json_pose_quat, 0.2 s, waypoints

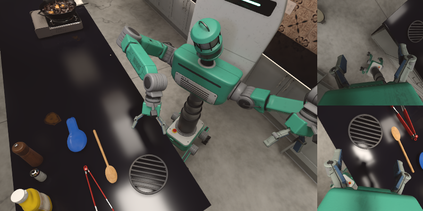R 570 28 168, 47 27 -84, 50 -87 0, 116. L 364 472 284, 42 2 -91, 60 -76 26, 116. Base. Camera 875 275 876, -50 -34 -80, -63 78 6
{"right": {"position": [0.570, 0.028, 0.168], "rotation": [0.071, -0.928, -0.246, -0.270], "gripper": 0.116}, "left": {"position": [0.364, 0.472, 0.284], "rotation": [0.067, 0.914, 0.343, 0.207], "gripper": 0.116}, "base": [0.000, 0.000, 0.000]}

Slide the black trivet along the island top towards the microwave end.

{"done": true}
